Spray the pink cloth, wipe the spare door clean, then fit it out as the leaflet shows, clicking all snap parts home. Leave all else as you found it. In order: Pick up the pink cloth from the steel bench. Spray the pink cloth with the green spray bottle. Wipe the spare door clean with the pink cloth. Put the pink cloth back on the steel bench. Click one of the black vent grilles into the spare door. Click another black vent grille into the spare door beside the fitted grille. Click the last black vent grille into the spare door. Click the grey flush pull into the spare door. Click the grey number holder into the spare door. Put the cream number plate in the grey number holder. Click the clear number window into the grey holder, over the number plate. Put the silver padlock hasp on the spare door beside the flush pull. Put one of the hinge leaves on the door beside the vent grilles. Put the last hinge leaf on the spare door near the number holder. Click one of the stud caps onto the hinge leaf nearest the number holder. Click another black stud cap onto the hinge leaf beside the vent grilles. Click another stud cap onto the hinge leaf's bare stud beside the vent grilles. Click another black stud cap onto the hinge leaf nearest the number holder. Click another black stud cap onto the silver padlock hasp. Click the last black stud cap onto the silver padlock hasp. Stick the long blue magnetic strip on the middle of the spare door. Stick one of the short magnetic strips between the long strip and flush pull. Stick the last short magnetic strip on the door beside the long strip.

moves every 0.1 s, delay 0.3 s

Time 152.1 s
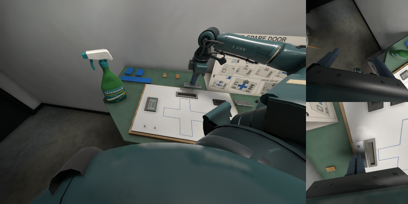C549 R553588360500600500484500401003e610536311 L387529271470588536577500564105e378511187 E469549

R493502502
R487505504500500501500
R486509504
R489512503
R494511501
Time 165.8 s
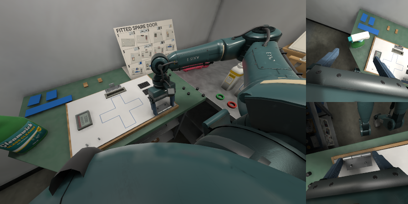C549 R513597323513597478416500446089e580531335 L387529271470588536577500564105e378511187 E469549

R499478543504500502500
R499486549504500502500
R499491551504500503500
R499495552505500503500
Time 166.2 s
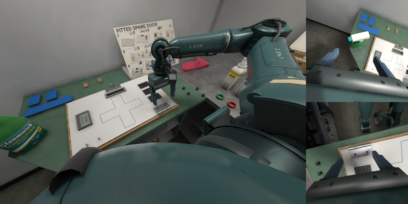C549 R513587332511598482416500446089e581527334 L387529271470588536577500564105e378511187 E469549

R499497552505500502500
R498499552505500502500
R498501553505500503500
R499503552505499503500e484499506
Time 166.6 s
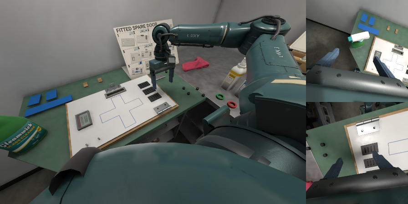C549 R512583354507599487416500446089e579526335 L387529271470588536577500564105e378511187 E469549

R499506552505499503500e480498507
R498509551505500502500e478503507
R498517547505500502500
R499524540505500503500
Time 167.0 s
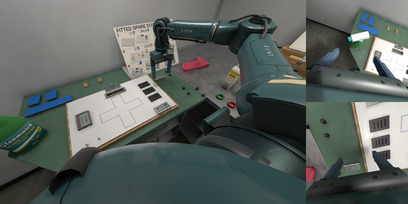C549 R511584379503600494416499446089e571526338 L387529271470588536577500564105e378511187 E469549

R499524525504500502500
R499517509
R499509501
hold
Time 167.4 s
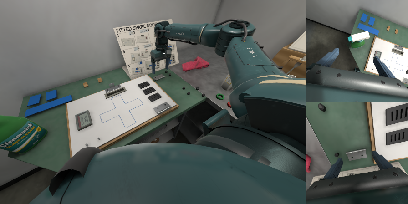C549 R511591394500600499416499446089e564529341 L387529271470588536577501564105e378511187 E469549

hold
hold
hold
hold
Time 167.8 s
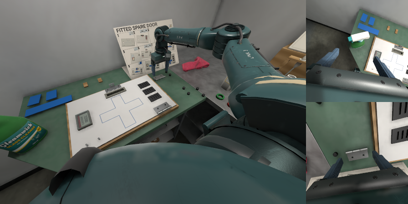C549 R511594395500600500416500446089e562531341 L387529271470588536577500564105e378511187 E469549

R500513499
R501526499
R502527499
R501518500
R500510500
R500506500
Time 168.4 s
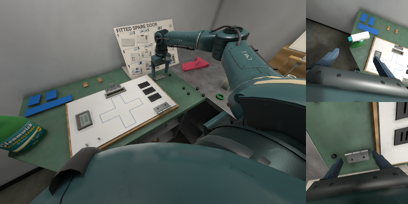C549 R511601395500600500416500446089e562535341 L387529271470588536577500564105e378511187 E469549

R500504500
hold
hold
R500499500500500500476
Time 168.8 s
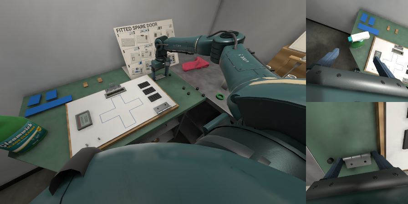C549 R511605395500600500416500446089e562536341 L387529271470588536577500564105e378511187 E469549

hold
hold
hold
hold
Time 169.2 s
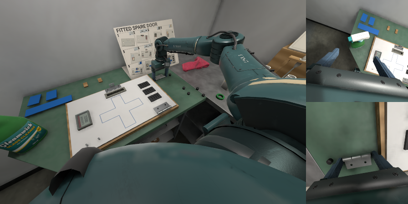C549 R511606395500600500416500446083e562536341 L387529271470588536577500564105e378511187 E469549

hold
R500491500
R499482498
R492471487
R485466473
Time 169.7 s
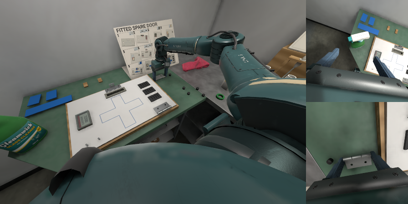C549 R511605395500600500416500446079e562536341 L387529271470588536577500564105e378511187 E469549

R480469462
R477477456e507486497
R475483453e502486498
R475486452
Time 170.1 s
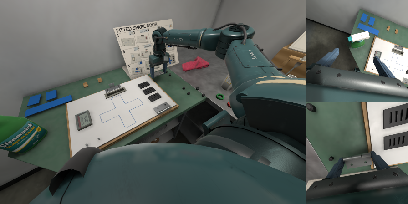C549 R507593387500600501416500446079e565531340 L387529271470588536577500564105e378511187 E469549

R475489452
R474490451
R473491451
R474492451
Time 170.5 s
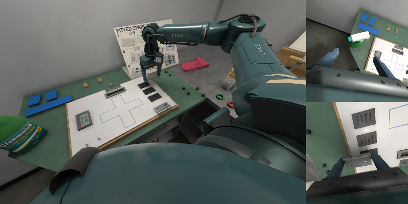C549 R497586368500600501416500446079e567526339 L387529271470588536577500564105e378511187 E469549

R474493451
R474493451
R474494451e472489501
R474495452e469488500
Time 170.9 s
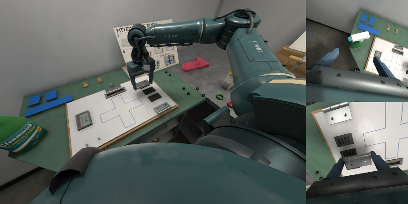C549 R486583346500600501416500446079e562523340 L387529271470588536577501564105e378511187 E469549

R474496451
R474497451
R474498451
R474499451
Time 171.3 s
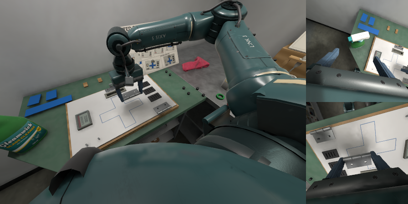C549 R475581326500600500416500446079e550519341 L387529271470588536577501564105e378511187 E469549

R474500451
R474501451
R474502451
R474505452
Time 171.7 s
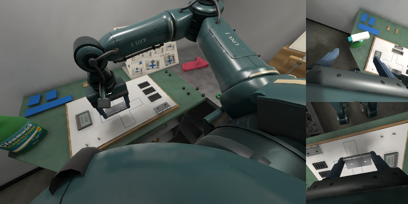C549 R464580304500600500416500446079e533516339 L387529271470588536577501564105e378511187 E469549

R475512454e455500477
R478517459
R487518475
R496515491500500501500
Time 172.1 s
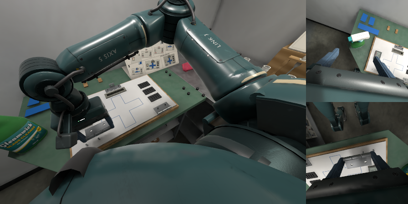C549 R453582284500600500416500446079e513515332 L387529271470588536577501564105e378511187 E469549

R500508500
hold
hold
hold
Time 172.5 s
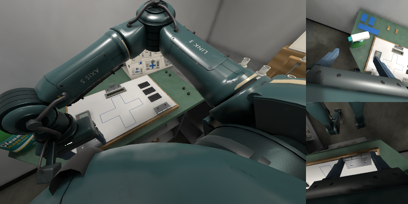C549 R449589274500600500416500446079e502517325 L387529271470588536577501564105e378511187 E469549

hold
R496502507
R492505512
R492509513500499500500
R494511510
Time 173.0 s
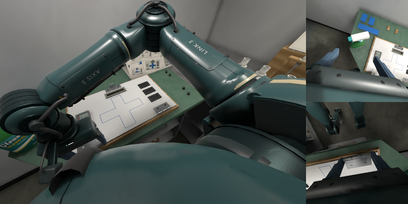C549 R449589275500600500416500446079e502518325 L387529271470588536577500564105e378511187 E469549

R497511506
R498509502
R499508500
R500508500
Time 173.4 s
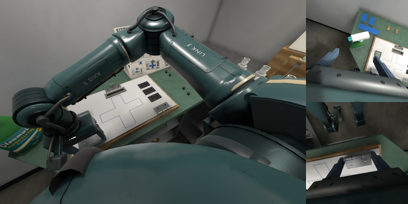C549 R446594280500600500416500445079e502521326 L387529271470588536577500564105e378511187 E469549

R501509500
R501512500
R501512500
hold
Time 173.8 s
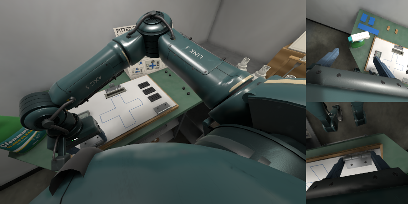C549 R445596280499600501416500445080e501522326 L387529271470588536577501564105e378511188 E469549

hold
hold
R500500500
R499495501500501500500
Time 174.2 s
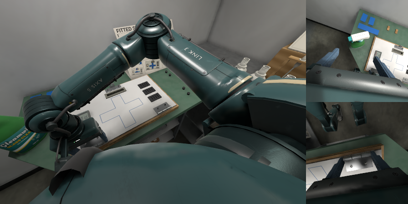C549 R445598280499600501416500445080e501523326 L387529271470588536577500564105e378511188 E469549

R500492501497500497500
R500494500491500494500
R500497499487500492500
R500498500487500492500
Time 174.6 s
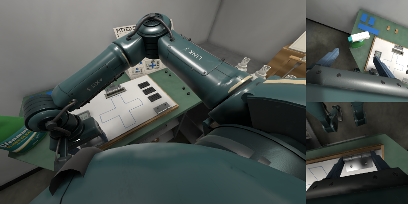C549 R445597280501600499416500446079e501523326 L387529271470588536577500564105e378511187 E469549

R500497500488500492500
R500497500489500493500
R500498499493500496500
hold
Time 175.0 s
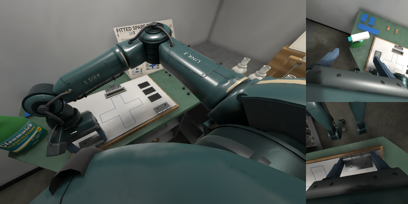C549 R445596280512598482416500446079e502528328 L387529271470588536577500564105e378511187 E469549

R500500500
R500500500500500500500
hold
hold
R500500500497500497500
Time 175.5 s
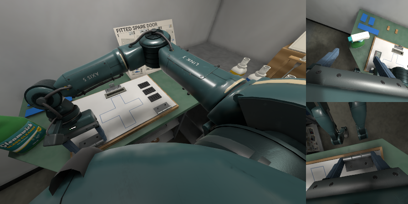C549 R445595280517595474416500446079e502531328 L387529271470588536577500564105e378511187 E469549

R501500499493500495500
R501501499492500495500
R500501500494500497500
hold
hold
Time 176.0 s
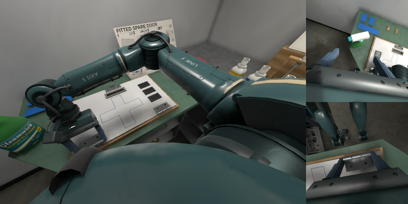C549 R446595279520593470416501445079e502533328 L387529271470588536577500564105e378511187 E469549

hold
R500500500
R500501500
R500502500
hold
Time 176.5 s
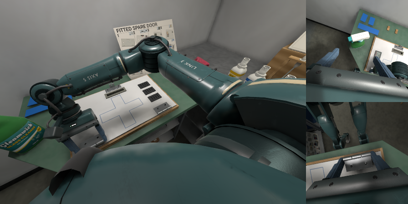C549 R446596279523591465416500445079e501535328 L387529271470588536577500564105e378511187 E469549

R500501500
hold
hold
hold
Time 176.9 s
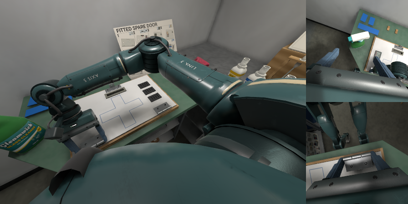C549 R446596279523591465416500445079e501536328 L387529271470588536577500564105e378511187 E469549

hold
R500501500
R500503501
R500505501
R500504501
R500503500
R500503500
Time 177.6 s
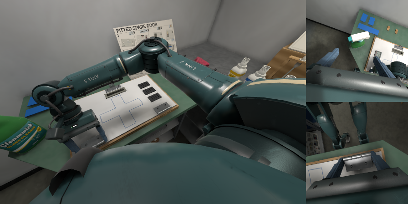C549 R446597279523591465416500445079e501536328 L387529271470588536577500564105e378511187 E469549

hold
hold
hold
hold
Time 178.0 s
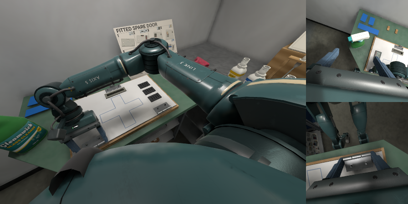C549 R446598279522591465416499446079e501537328 L387529271470588536577501564105e378511187 E469549

hold
R500502500500500499510
hold
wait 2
R500497500
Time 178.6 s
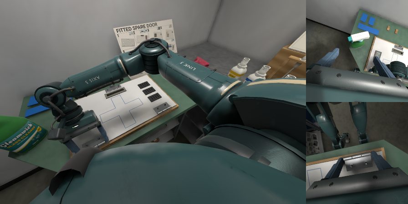C549 R446598280523591464416500446088e501537328 L387529271470588536577501564105e378511187 E469549

R500487500
R509477505502497500460
R525475514503491502460
R539479523503487503460
R545485527503485502460
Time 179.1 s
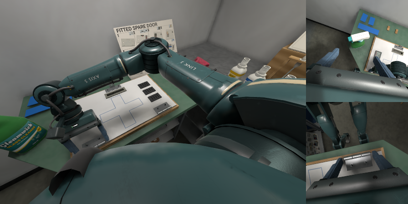C549 R446596279523591464416500446089e502536328 L387529271470588536577500564105e378511187 E469549

R547490528503485502467
R547493527503485503500
R548494528503485503500
R548495528502485503500
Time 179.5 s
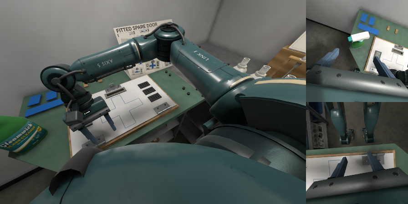C549 R460587288525593473426500433056e514529335 L387529271470588536577500564105e378511187 E469549

R548496528502486503500
R548496528502486503500
R548497528502485503500
R547498528502485504500
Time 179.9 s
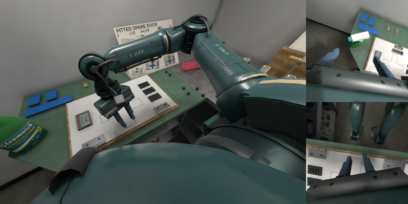C549 R480585300525595482442500418032e534526341 L387529271470588536577500564105e378511187 E469549

R547499528502485504500e561500489
R547499527502485504500
R547499527501486503500
R547500528501486503500
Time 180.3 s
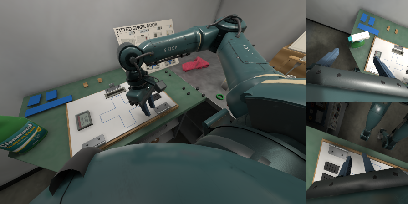C549 R500584312522597490461500408032e559527341 L387529271470588536577500564105e378511187 E469549

R547501527501486504500
R547501527501485504500
R546501527500485504500
R546502527500485504500
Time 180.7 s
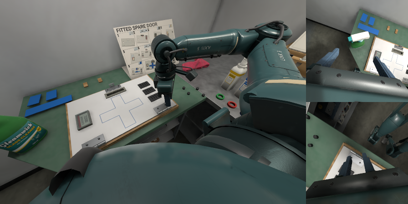C549 R520583324517598497481500402032e585529332 L387529271470588536577500564105e378511187 E469549

R546503526500485504500
R547504526500485504500
R546505526499486504500
R546506526499486504500
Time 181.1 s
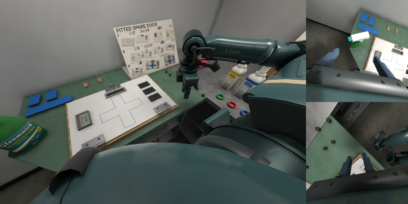C549 R539584336511599500502500400032e606534316 L387529271470588536577500564105e378511187 E469549

R545511525499485504500e512508475
R542517524499485504500e508508480
R531519518499488503500
R515517509
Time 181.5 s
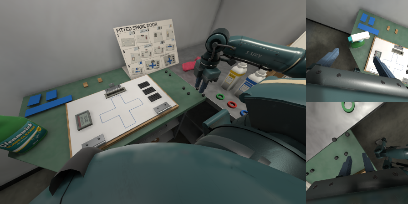C549 R559586347504600501523500403032e616538301 L387529271470588536577500564105e378511187 E469549

R503513501500498500500
hold
R500501500
hold
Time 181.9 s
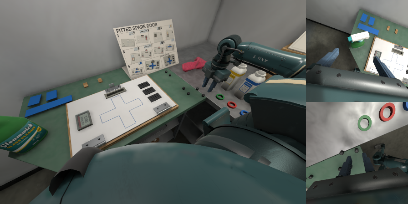C549 R572593354500600500538500408032e618540295 L387530271470588536577501564105e378511187 E469549

hold
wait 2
R500513501
R501525502
R501526501
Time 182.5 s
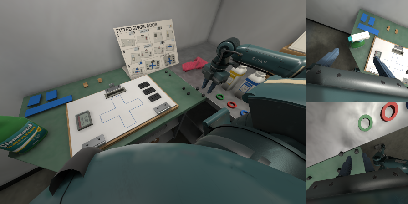C549 R572595354500600500539500408032e619540295 L387529271470588536577500564105e378511187 E469549

R500518500
R500511500
R500507500
hold
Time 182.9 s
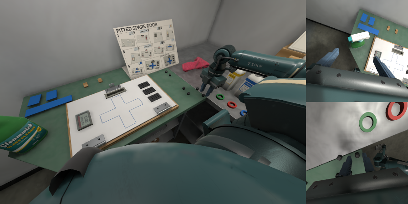C549 R572602355500600500539500408032e618539296 L387529271470588536577501564105e378511187 E469549

hold
R500500500500500500468
hold
hold
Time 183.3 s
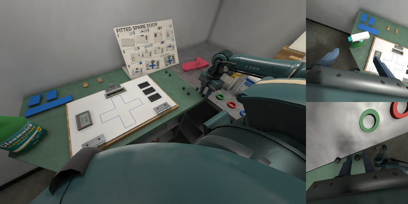C549 R572606355500600500539500408032e618539296 L387529271470588536577500564105e378511187 E469549

hold
hold
hold
hold
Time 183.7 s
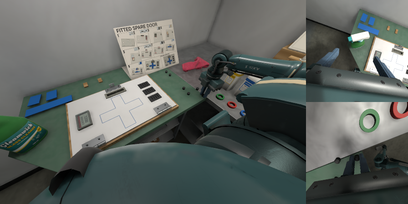C549 R572606355500600500539500408015e618539296 L387529271470588536577500564105e378511187 E469549

hold
R500491500
R498482499500499500500
R484476492500493500500
R469475485500486500500
R459478480500482500500
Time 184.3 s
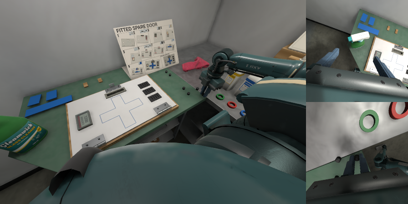C549 R572602355500600500539500408015e618539296 L387529271470588536577500564105e378511187 E469549

R456483478500482500500
R454487477500482500500
R454489477499482500500
R454490477499482501500
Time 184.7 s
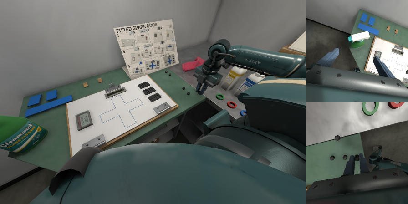C549 R556593347500600501559501420015e616538301 L387529271470588536577501564105e378511187 E469549

R454491477499482501500
R454492477500482500500
R453492477500482500500e468488535
R453493477499482501500e462485535
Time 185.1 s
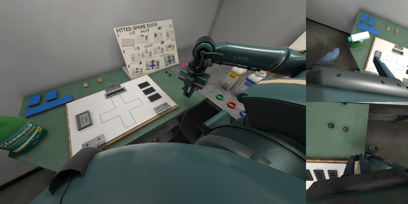C549 R537588337500600500579500438015e608536313 L387529271470588536577501564105e378511187 E469549

R453493477499482501500
R453494476500482500500
R453494476500482500500
R453495477500482501500
